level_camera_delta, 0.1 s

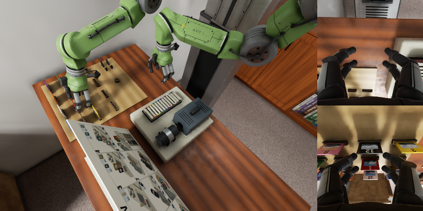R -299 570 379, -23 95 -19, 63 0 -78, 60, tips 19 -38 147, 18 38 147, -18 38 146, -18 -38 146. L 50 545 538, 0 100 0, 62 0 -78, 67, tips 18 41 146, 18 -41 146, -18 -41 146, -18 41 146. Base. Camera 623, 7 83 55, 100 -8 0

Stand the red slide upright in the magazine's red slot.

R500501500500500500499t500500500i500500500r500500500 L500500500500500500501t500500500i500499500m500499500r500500500 B500500500
